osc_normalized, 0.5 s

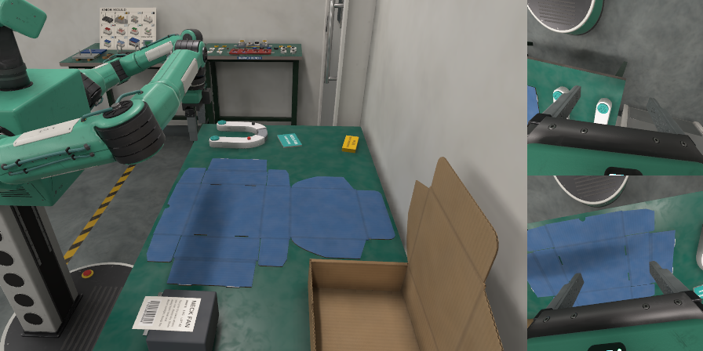R 494 84 223, 0 0 -100, 0 100 0, 110. L 376 590 149, 0 -16 -99, 2 99 -16, 110. Base. Camera 739 -917 687, -5 85 -53, 100 5 -1

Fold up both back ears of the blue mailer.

[0.000, 0.000, 0.000, 0.000, 0.000, 0.000, -1.00, 0.053, -0.047, -0.172, -0.224, -0.033, -0.074, -1.00, 0.000, 0.000, 0.000]
